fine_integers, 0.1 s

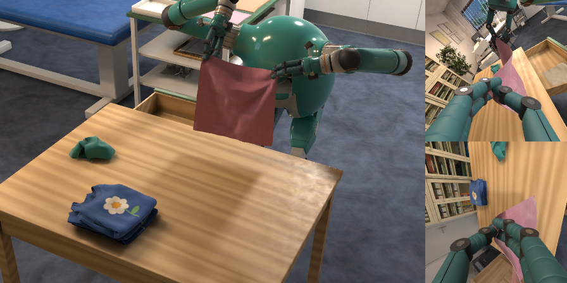R 589 -87 1115, 71 0 -71, -71 1 -71, 0, tips 0 -5 146, 12 2 146, -12 5 148. L 591 160 1114, 26 -91 -32, -77 1 -64, 0, tips 0 1 144, 12 1 145, -12 -5 148. Base. Camera 2235 726 1978, -76 -36 -55, -44 90 2
58933,-8667,111549,-17524,17640,-7231,0,0,-454,14609,1151,199,14647,-1152,496,14826,59094,16017,111410,12166,-19779,16075,0,0,86,14396,1152,99,14492,-1151,-490,14780,0,0,0

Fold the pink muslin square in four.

58914,-8601,111563,-17535,17640,-7247,40,0,1261,13727,1152,-906,14112,-1152,-1089,14075,59070,16078,111410,12162,-19773,16074,0,0,-1320,13554,1151,1051,13999,-1152,1068,13912,-503,2388,-1
